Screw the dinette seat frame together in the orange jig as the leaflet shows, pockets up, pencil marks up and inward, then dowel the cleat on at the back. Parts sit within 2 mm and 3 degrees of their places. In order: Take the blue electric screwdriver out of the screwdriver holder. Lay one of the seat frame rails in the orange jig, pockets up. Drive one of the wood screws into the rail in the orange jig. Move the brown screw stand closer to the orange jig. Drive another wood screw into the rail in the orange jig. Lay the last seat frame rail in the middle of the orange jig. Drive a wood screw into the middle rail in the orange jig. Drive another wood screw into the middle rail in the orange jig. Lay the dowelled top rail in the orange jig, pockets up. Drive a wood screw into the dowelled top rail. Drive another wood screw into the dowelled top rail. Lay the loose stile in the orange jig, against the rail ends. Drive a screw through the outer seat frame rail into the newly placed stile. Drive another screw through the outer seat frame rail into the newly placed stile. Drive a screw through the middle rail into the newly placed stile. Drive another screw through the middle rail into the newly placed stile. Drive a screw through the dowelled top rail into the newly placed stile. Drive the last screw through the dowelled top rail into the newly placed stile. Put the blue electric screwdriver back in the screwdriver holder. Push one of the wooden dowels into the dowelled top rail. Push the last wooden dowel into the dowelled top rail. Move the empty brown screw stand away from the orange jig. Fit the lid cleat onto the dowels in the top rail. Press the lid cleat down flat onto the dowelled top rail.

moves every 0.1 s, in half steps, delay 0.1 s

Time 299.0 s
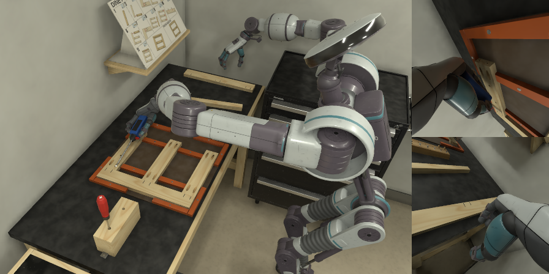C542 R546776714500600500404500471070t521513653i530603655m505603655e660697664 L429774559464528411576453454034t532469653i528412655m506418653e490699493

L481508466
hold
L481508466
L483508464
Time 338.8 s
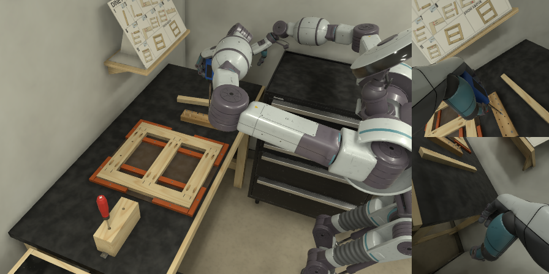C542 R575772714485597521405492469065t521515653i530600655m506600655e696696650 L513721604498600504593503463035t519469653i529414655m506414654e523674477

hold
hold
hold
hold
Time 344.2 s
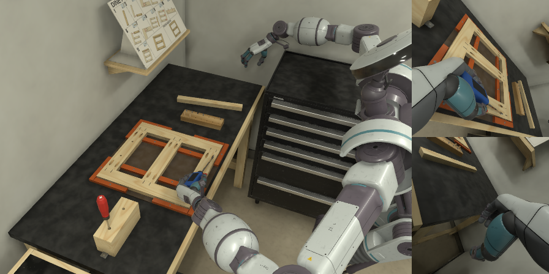C542 R575772714485597521405492469065t521515653i530600655m506600655e696697650 L499773493532525591589460479035t517469653i529414655m506413654e556708344

L513508525t514465489
L513508525t515465489
L513506525t512465488
Lt506464488
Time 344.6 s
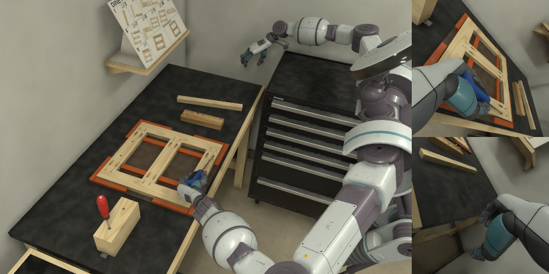C542 R575772713485596521405492469065t521515653i530600655m506600655e696697650 L499774493532525591589460480034t528470653i528413655m506417653e555706345

L512506528t500464488
hold
L513506529
L515506529
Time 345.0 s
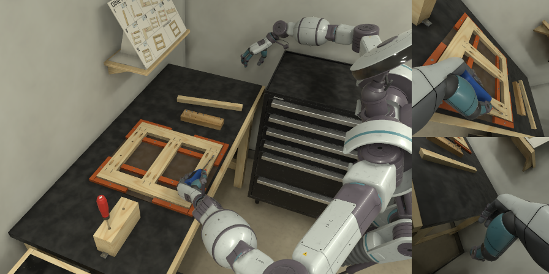C542 R575772713485596521405492469065t521515653i530600655m506600655e696697650 L499774493532526591589460480034t530470653i528413655m506419652e554706345

L515506529
L515508529
L515508529
L515508529
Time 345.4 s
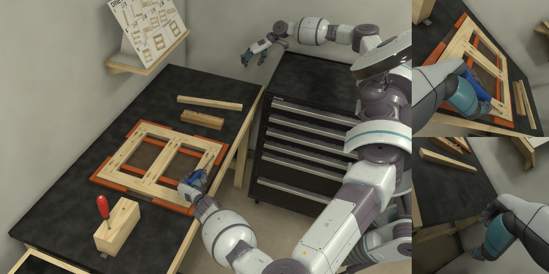C542 R575772713485596521405492469065t521515653i530600655m506600655e696697650 L499774493532526591589460480034t530470653i528413655m506419652e554705346

L515508529
L515508531
hold
L515508531
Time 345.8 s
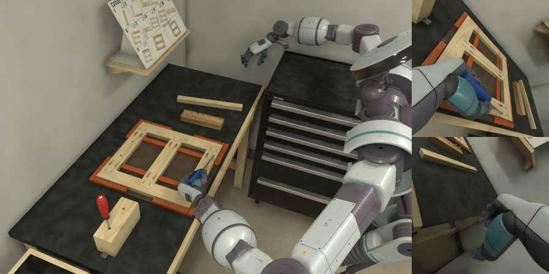C542 R575772713485596521405492469065t521515653i530600655m506600655e696697650 L500774494532526591589459480034t530470653i528413655m506419652e554705346

hold
L515508531
hold
L517510530
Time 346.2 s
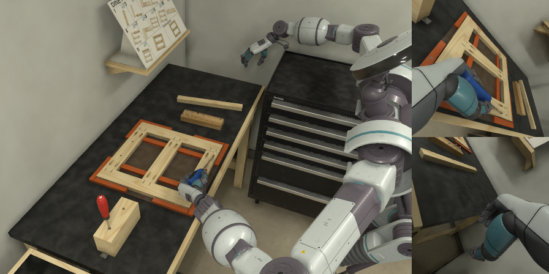C542 R575772713485596521405492469065t521515653i530600655m506600655e696697650 L500774494532526591589459480034t531470653i528413655m506419652e553705346

hold
hold
L515508531
L515508531
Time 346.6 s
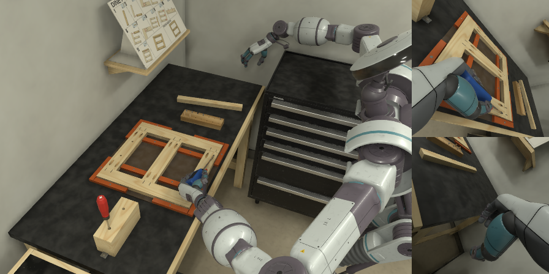C542 R575772713485596521405492469065t521515653i530600655m506600655e696697650 L500775494532525591589459480034t531470653i528413655m506419652e553704346

L515508531
L515508531
L515508531
L516508532
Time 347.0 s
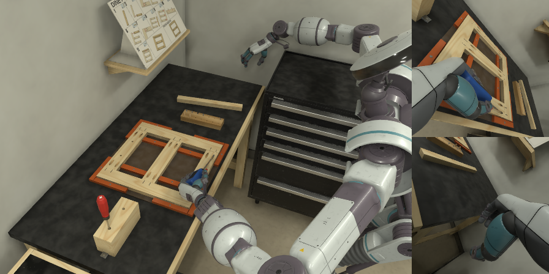C542 R575772713485596521405492469065t521515653i530600655m506600655e696697650 L500775494532525591589459480033t532470653i528413655m506419652e552704347

hold
hold
L514508533
hold
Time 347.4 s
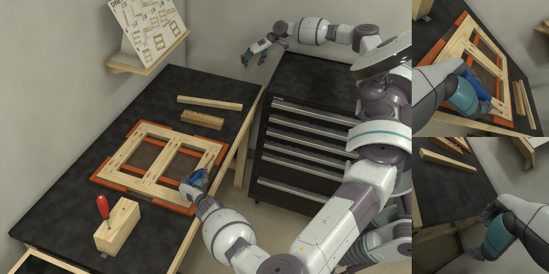C542 R575772713485596521405492469065t521515653i530600655m506600655e696697650 L500775495532525591589459480033t532470653i528413655m506419652e552703347

L516508532
hold
hold
hold
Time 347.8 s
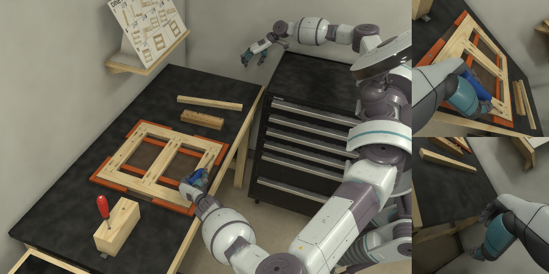C542 R575772713485596521405492469065t521515653i530600655m506600655e696697650 L500775495532525591589459480033t533470653i527413655m506420652e551702348

hold
hold
hold
hold
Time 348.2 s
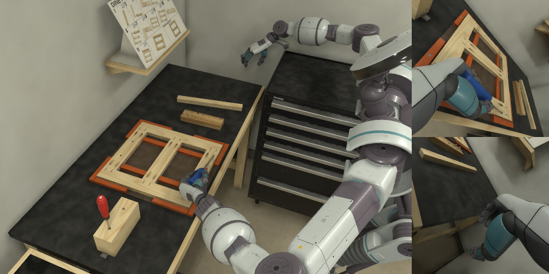C542 R575772713485596521405492469065t521515653i530600655m506600655e696697650 L501775495532525591589459481032t537469653i527413655m506421652e551702348

hold
hold
L511502519
L505500509
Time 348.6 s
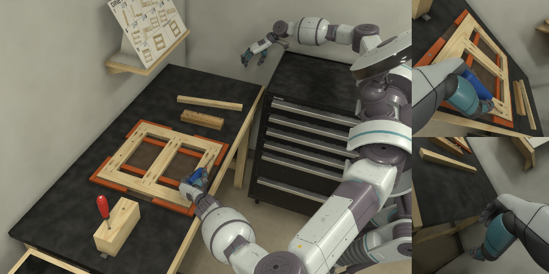C542 R575772713485596521405492469065t521515653i530600655m506600655e696697650 L500775495532525591589458481032t537469653i527413655m506422651e551703348

L500498500
L497494491
L491486476
L482478457
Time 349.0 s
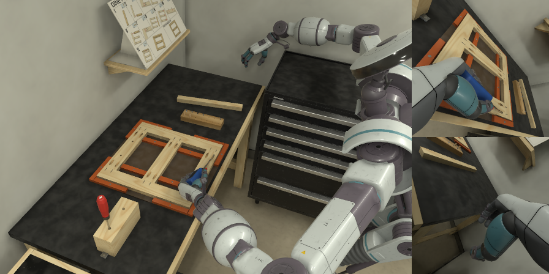C542 R576772714485597521405492469065t521515653i530600655m506600655e697697650 L500775494533525591589459479034t532470653i528413655m506419653e556709344

L481460458
L486440473499502503500
L493424505496506506500e504480494
L498424535490508508500e486486509
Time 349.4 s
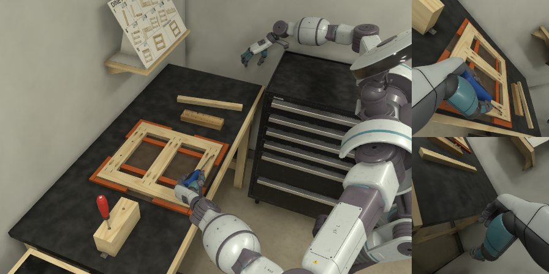C542 R575772714485597521405492469065t521515653i530600655m506600655e696697650 L497765487533526591589460479034t531470653i528413655m506418653e561707340

L504428569485512512500
L505432596478516516500
L510438616473520520500
L514440627472520523500e409492595
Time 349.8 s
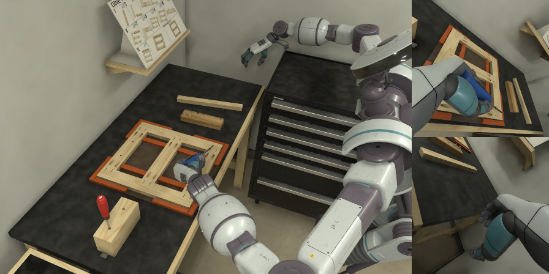C542 R576772714485597521405492469065t521515653i530600655m506600655e696697650 L497751502539540583590466474034t531470653i528413655m506418653e549706350

L522442630472518523500e407484608
L528440630471516525500e409476620
L534440628470516528500e413466631
L538440629470514528500e418456644
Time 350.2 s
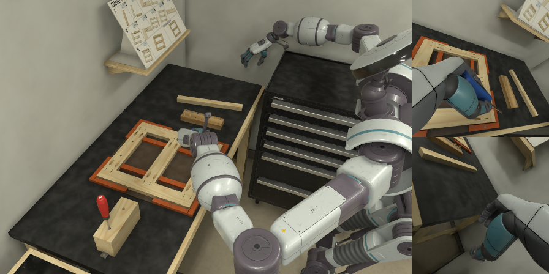C542 R575772714485597521405492469065t521515653i530600655m506600655e696696650 L503739532540565565592476468034t531470653i528413655m506418653e530701374

L544442629468512529500e426444654
L548442627466510529500e436434665
L550446627466508529500e451422675
L554452625466506529500e467418684
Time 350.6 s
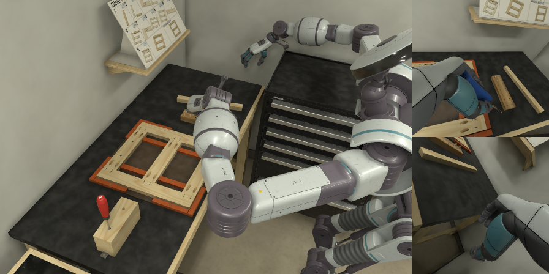C542 R575772714485597521405492469065t521515653i530600655m506600655e696697650 L510730554531583547593485465034t531470653i528413655m506418653e517688407

L555456623466506529500e485410688
L554462621465504527500e503412690
L554466619465504527500e521414686
L554472614467504527500e536424683
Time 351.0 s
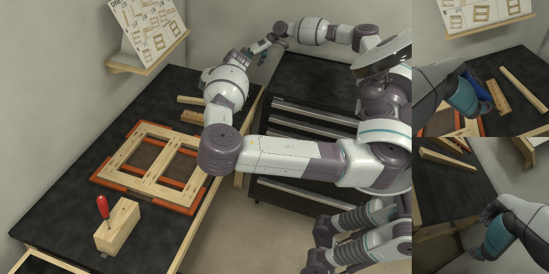C542 R575772714485597521405492469065t521515653i530600655m506600655e696697650 L520722579515596524593495464034t531470653i528413655m506418653e516670446

L549478601471502525500e547438664
L538486576477500519500e544454620
L523492547485500512500e532472576
L509500518e513492531
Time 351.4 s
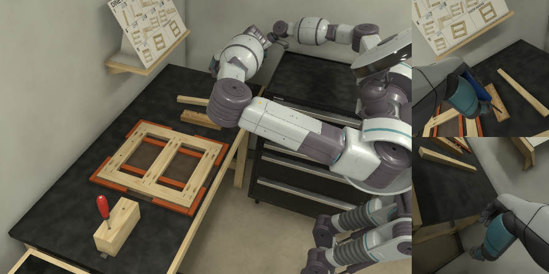C542 R576773714485597521405492469065t521515653i530600655m506600655e696697650 L529718598499600503593502463034t531470653i528413655m506418653e524661473

hold
hold
hold
Lt496464488
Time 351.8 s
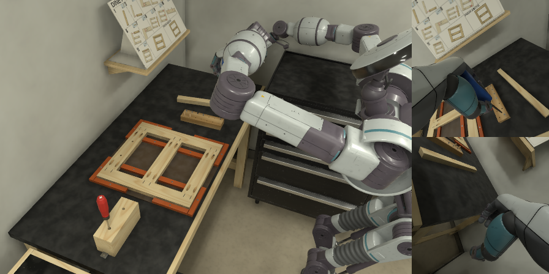C542 R575772714485597521405492469065t521515653i530600655m506600655e696696650 L529718598499600503593502463034t531470653i528413655m506418653e524660474

Lt493463488
Lt493463487
Lt494463487
Lt496462487m501515494
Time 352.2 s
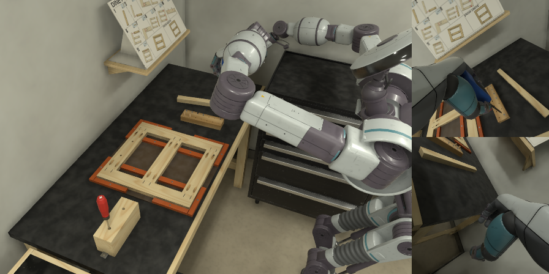C542 R575772714485597521405492469065t521515653i530600655m506600655e696696650 L529718598499600503593502463035t526470653i529413655m506416653e524660474

hold
hold
hold
hold
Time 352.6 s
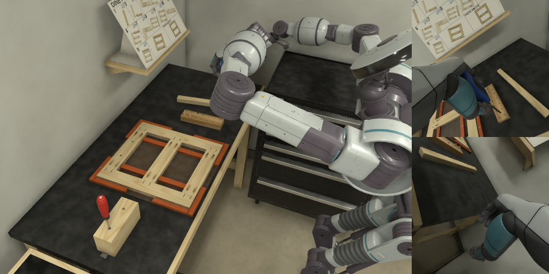C542 R575772714485597521405492469065t521515653i530600655m506600655e696696650 L529718598499600503593502463035t523470653i529414655m507415653e524660474

hold
L498512501
L494530502
L490546502500502500500
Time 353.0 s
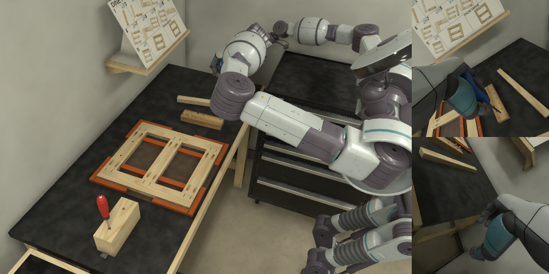C542 R576772714485597521405492469065t521515653i530600655m506600655e696696650 L528721599499600503593502463035t523470653i529414655m507415653e524662474

L490552502e494526500
L494550500e496520499
L498540501
L501524502
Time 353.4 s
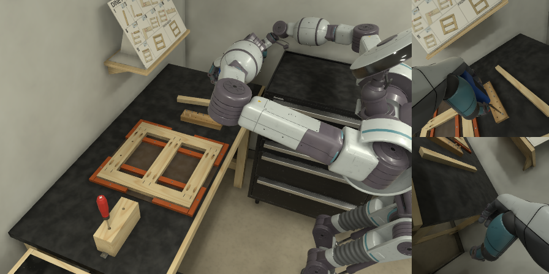C542 R575772714484597521405491469065t521515653i530601655m506600655e696696650 L527731599499600503593502462035t523470653i529414655m507415653e523667474

L504522501
L503510501
L500506500
L497502499
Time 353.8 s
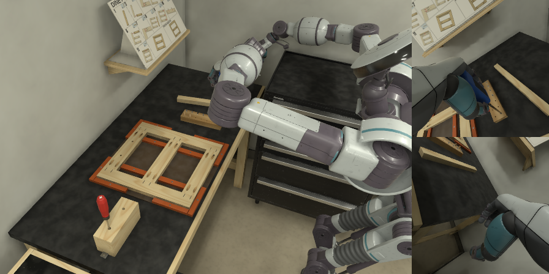C542 R575772714485597521405492469065t521515653i530600655m506600655e696696650 L527734599499600503593502462035t522470653i529414655m507415653e523669475

L495502498
L493502498
L492502496
L499506496
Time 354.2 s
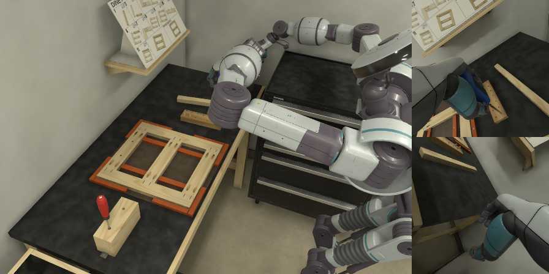C542 R576772714485597521405492469065t521515653i530600655m506600655e696696650 L526735599499600504593502462035t523470653i529414655m507415653e522669474

L503510497
L506512500500500500500
L505512502
L504512505
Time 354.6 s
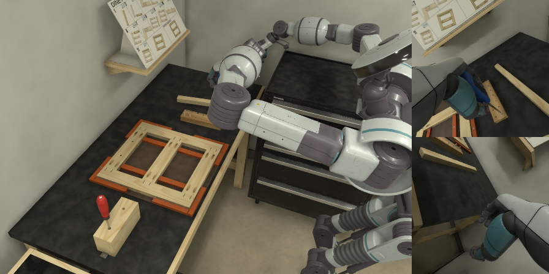C542 R576772714485597521405492469065t521515653i530600655m506600655e696696650 L527735598499600504593502463035t522470653i529414655m507415653e522670474

hold
L501502502
L500494500
L500482500
